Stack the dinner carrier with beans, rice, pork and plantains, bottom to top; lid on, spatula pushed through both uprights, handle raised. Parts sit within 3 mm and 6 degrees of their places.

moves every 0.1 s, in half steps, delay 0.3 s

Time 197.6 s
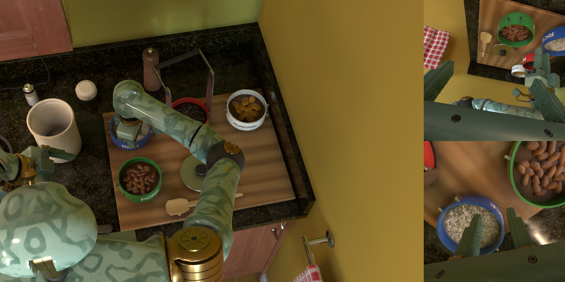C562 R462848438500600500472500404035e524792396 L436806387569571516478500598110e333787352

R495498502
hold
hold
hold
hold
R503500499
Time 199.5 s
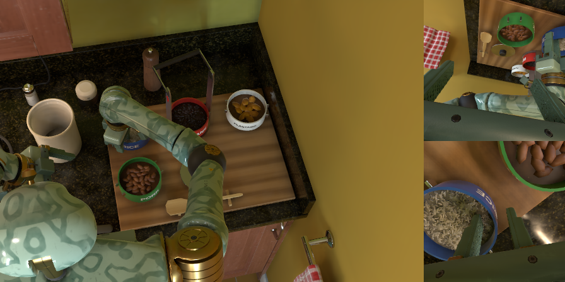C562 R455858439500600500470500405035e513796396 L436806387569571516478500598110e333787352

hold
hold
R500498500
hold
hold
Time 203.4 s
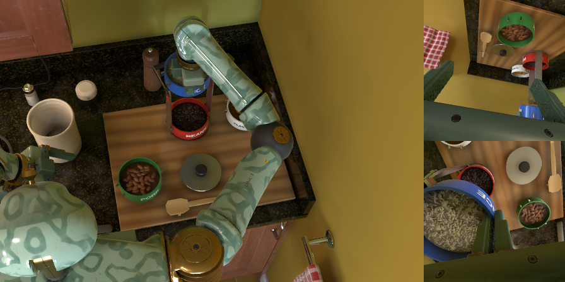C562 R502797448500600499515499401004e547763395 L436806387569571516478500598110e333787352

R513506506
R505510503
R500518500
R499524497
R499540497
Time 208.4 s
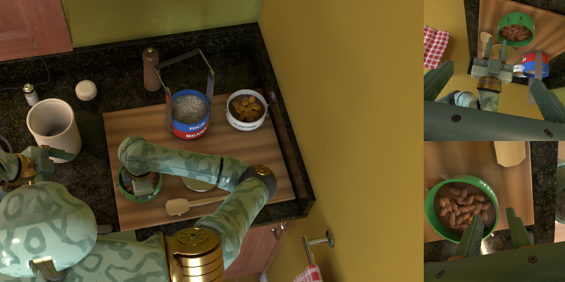C562 R472847399500600500525500403034e543797385 L436806387569571516478500598110e333787352

R502540496
R502528496500498500500
R501514498
hold
hold
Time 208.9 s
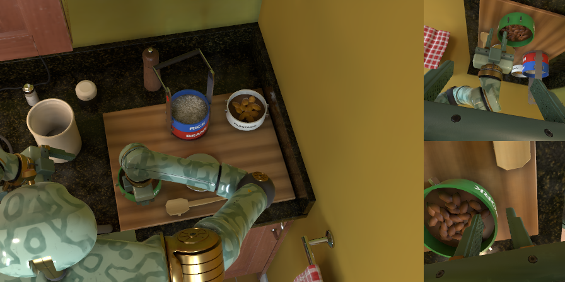C562 R472856398501600500526500403034e542802382 L436806387569571516478500598110e333787352

R500500500500500500466
hold
hold
R501498498
hold
hold
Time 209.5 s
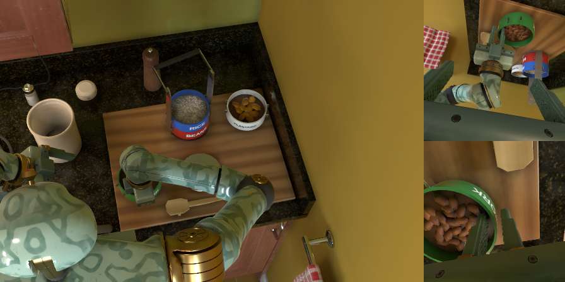C562 R472858398501600500526500404004e542803381 L436806387569571516478500598110e333787352

R500484500
R500466500499502502500
R502442505501502503500
R507418512
R512402521502502501500e513446528
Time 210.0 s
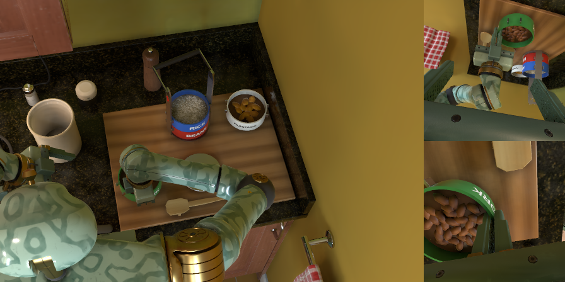C562 R472857398501600500526499403004e542803381 L436806387569571516478500598110e333787352

R517396530502504501500
R519396534
R521396535500502500500
R522394537500504500500
R522394537
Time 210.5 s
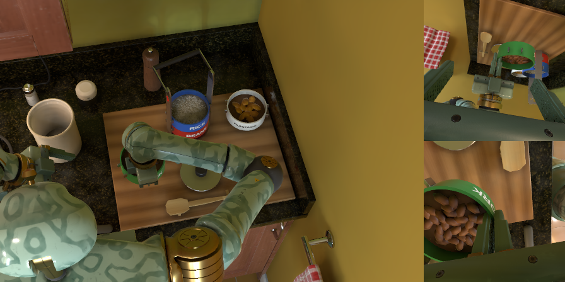C562 R475834403499600500524500403004e546790387 L436806387569571516478500598110e333787352

R522394537502504501500
R525398541e507438508
R530408552503504499500
R538422565
R547442578502502501500
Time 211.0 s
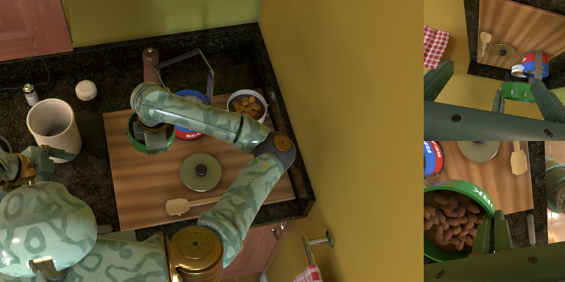C562 R482807413499600499521500402004e549770392 L436806387569571516478500598110e333787352

R552464585502502501500
R555482588e500488500
R554494590503502499500
R545504577
R533516556503502499500
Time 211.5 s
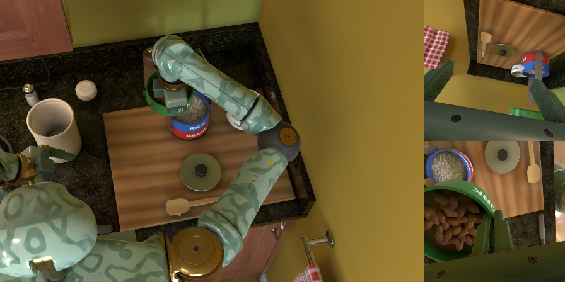C562 R493792432499600499519499402004e550760393 L436806387569571516478500598110e333787352

R520522532
R509524513
R501516503
hold
hold
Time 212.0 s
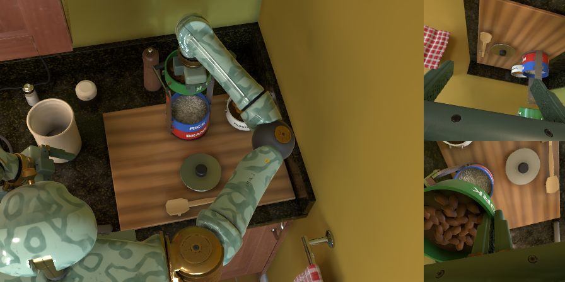C562 R503795448499600499518500402004e547762395 L436806387569571516478500598110e333787352

hold
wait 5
R504498502502502501500
R507500503502504501500
R508504502
R503510499
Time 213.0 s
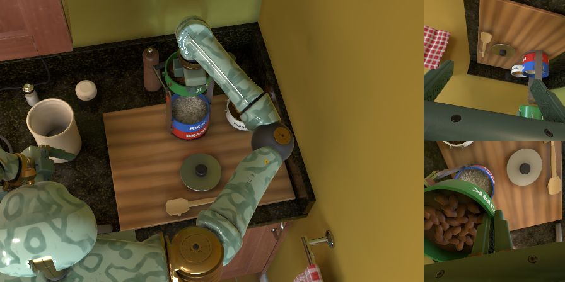C562 R503797448500600500518500402004e547763395 L436806387569571516478500598110e333787352

R500518500
R500526500
R500540500
R499554497
R499572497
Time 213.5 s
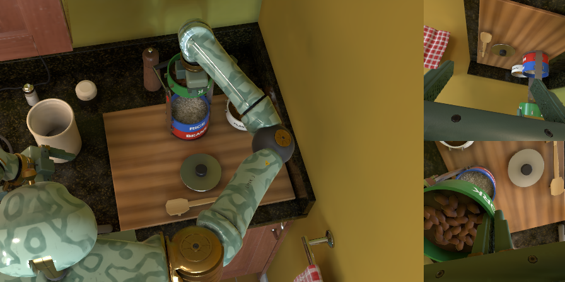C562 R504801449499600500516500401004e548765394 L436806387569571516478500598110e333787352

R500586500
R500592500
R500588500
R501568498e493546488
R501548498e494534490
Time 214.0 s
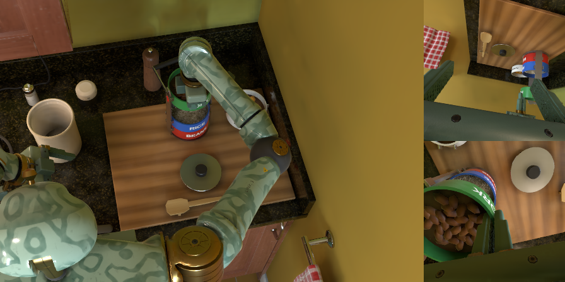C562 R504819449499600500516500401004e548775392 L436806387569571516478500598110e333787352

R498532499
R498524499501500498521
R500512500
R501504498
hold
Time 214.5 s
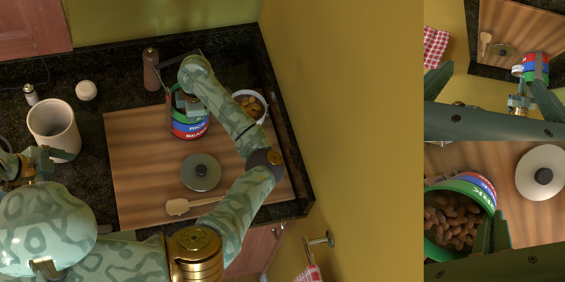C562 R504835449499600500516500401004e546785390 L436806387569571516478500598110e333787352

hold
hold
R500486500
R503474499500502500510
R519460498500506500500
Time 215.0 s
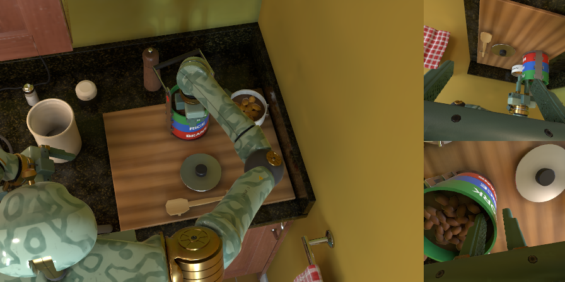C562 R504836448500600500516500401025e545786390 L436806387569571516478500598110e333787352

R537456496499512502500
R564472495499520502500
R583500498500528500500
R585524507500534500500
R576536521500534500500
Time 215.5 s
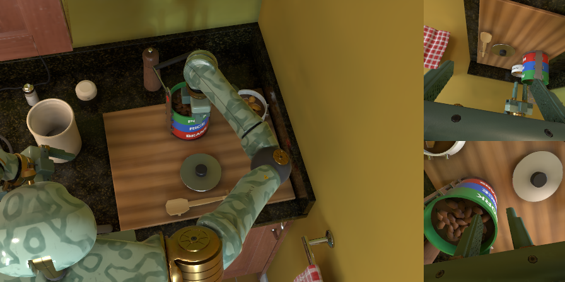C562 R509828448499600500510500400035e549782389 L436806387569571516478500598110e333787352

R564548528500534500500
R557554534500534500500
R552556534501534498500
R549552532501530498500
R535538524503522499500
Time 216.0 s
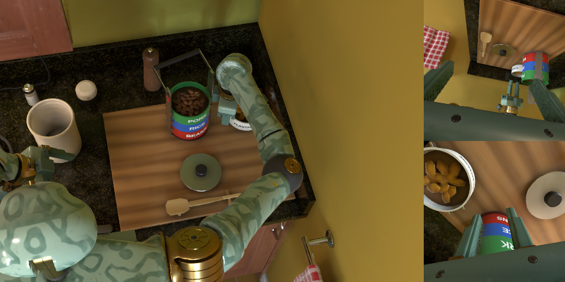C562 R529836452499600500479500402035e555782384 L436806387569571516478500598110e333787352

R522524515503516499500
R510510507
R503502504
hold
hold
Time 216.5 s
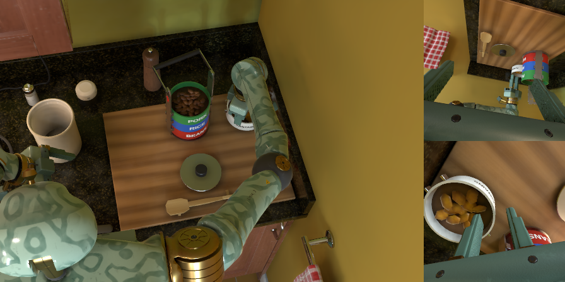C562 R539847459500600500459500409035e550785387 L436806387569571516478500598110e333787352

R498510499
R498524499
R497538501
R497544501500502500500
R497540501
R497530501
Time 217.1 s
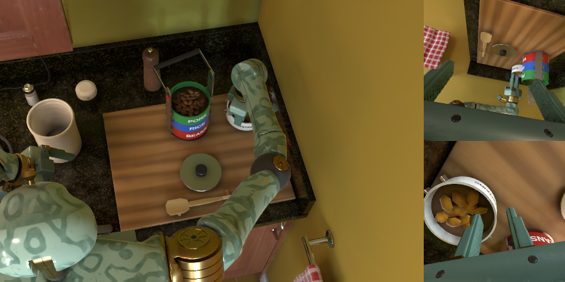C562 R539849459500600501459500409035e549786387 L436806387569571516478500598110e333787352

R500516500
hold
hold
R500498500498500499465
hold
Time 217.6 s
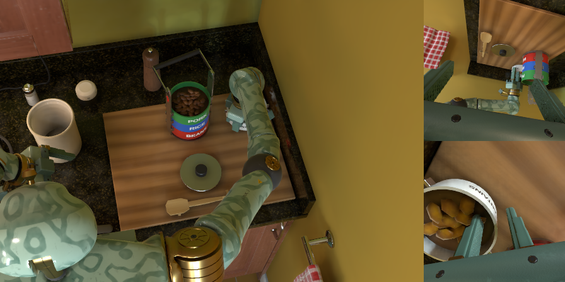C562 R539859459500600500458500409035e545790388 L436806387569571516478500598110e333787352

R500498500500500500500
hold
hold
hold
hold
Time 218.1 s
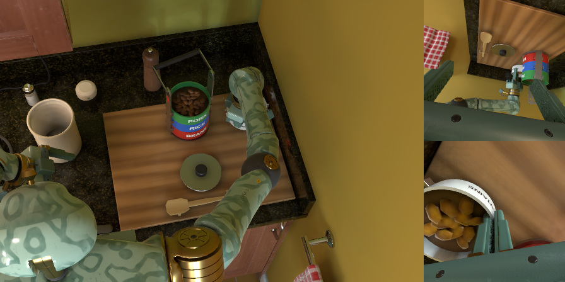C562 R539859459500600500458500409003e544790389 L436806387569571516478500598110e333787352

hold
R500498500
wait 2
R500484500
R500468500
R502442501502498501500
R500420500503494499500
R501402498501486498500
R499394497500480500500
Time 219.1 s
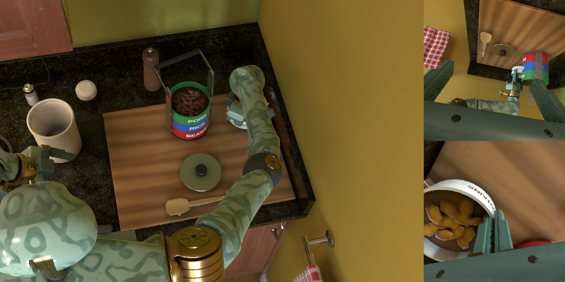C562 R539856460500600499458499409004e545789389 L436806387569571516478500598110e333787352

R498392499500476500500
R500390500500474500500
R500390500500474500500
R498388499502474501500
R495390497503472499500
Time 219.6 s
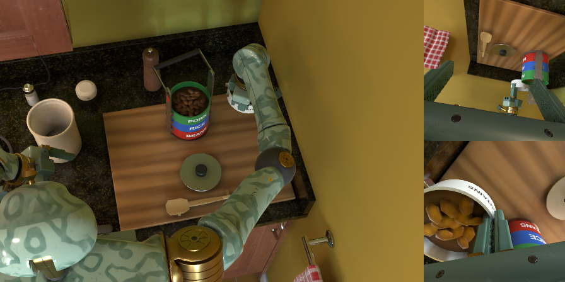C562 R539832460500600500470500404004e551780388 L436806387569571516478500598110e333787352

R486394493501472498500
R462406486500474500500
R436420481502476501500
R415448473502480501500
R405474468500484500500
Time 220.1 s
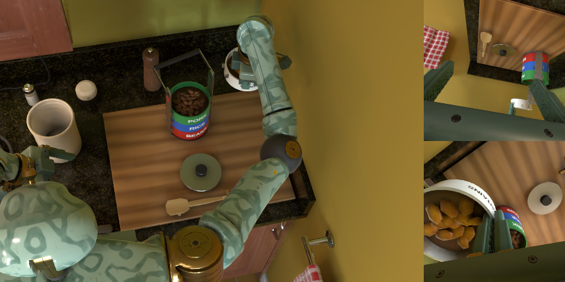C562 R538804459500600500494500400004e552768391 L436806387569571516478500598110e333787352

R399490465500488500500
R400496468500490500500
R415506473499492502500
R435514478501494503500
R464520487
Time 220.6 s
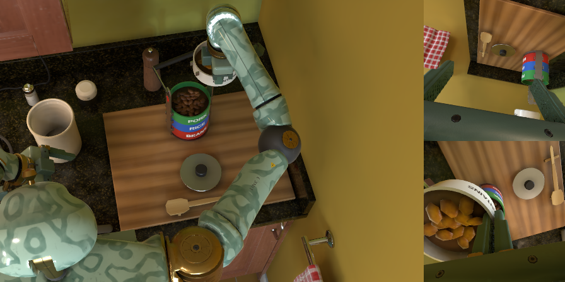C562 R517792452501600500511500401004e550761393 L436806387569571516478500598110e333787352

R486520493
R497514496
hold
hold
R498496499
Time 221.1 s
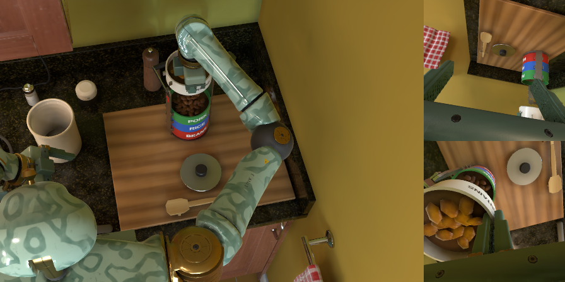C562 R503797448500600500515500401004e547763395 L436806387569571516478500598110e333787352

R500496500
R504498502
R505502504503504499500
R504506502
R500510500
R500516500
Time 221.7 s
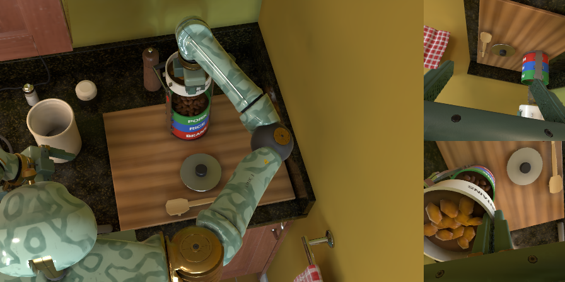C562 R503798448500600500515500401004e547764395 L436806387569571516478500598110e333787352

R500524500
R501538498e496534498
R499552497e498544495
R499572497
R500578500
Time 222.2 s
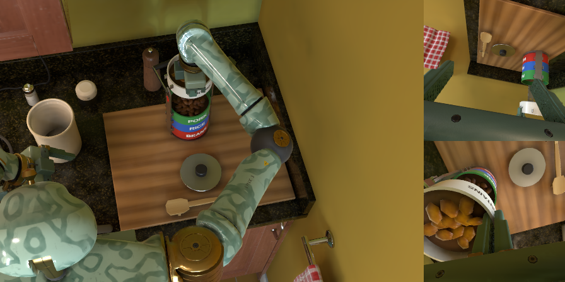C562 R503802449500600500513500401004e547767394 L436806387569571516478500598110e333787352

R500566500
R500548500
R501532498
R501522498500500500521
R500512500
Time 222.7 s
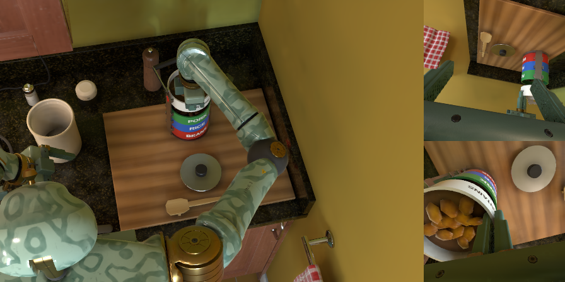C562 R503820449500600500513500401004e546779392 L436806387569571516478500598110e333787353

hold
hold
hold
hold
R499486497
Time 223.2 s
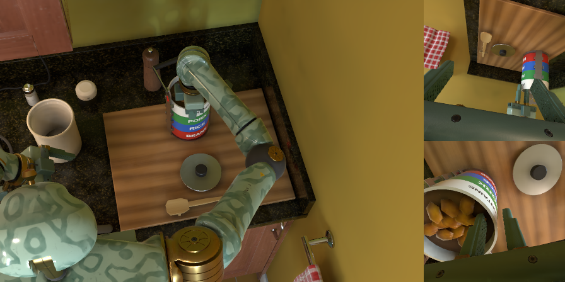C562 R503826449500600500513500401025e546782391 L436806387569571516478500598110e333787352

R501470494500500500538
R508456479
R515456459
R527478431
R532508415
R525548424
